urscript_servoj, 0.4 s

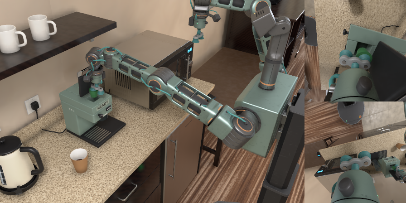R joints 160 2 42 71 -73 -105 113, 388 -15 553, 0 0 -100, 0 100 0, 40. L joints 114 1 1 23 21 -87 -112, 751 289 304, 7 0 -100, 100 0 7, 0. Torso joints 756. Camera -138 1138 1073, 46 -69 -57, -83 -56 1
servoj([2.7913, 0.0293, 0.7332, 1.2471, -1.2823, -1.8341, 1.9688]) # right
rq_move(0) # right
servoj([1.9818, 0.0257, 0.0143, 0.3980, 0.3644, -1.5118, -1.9493]) # left
rq_move(255) # left
set_torso([0.756])

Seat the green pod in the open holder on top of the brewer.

servoj([2.7833, 0.0337, 0.7400, 1.2459, -1.2916, -1.8418, 1.9823]) # right
servoj([1.8465, 0.0498, -0.0137, 0.2452, 0.0820, -1.5631, -1.7076]) # left
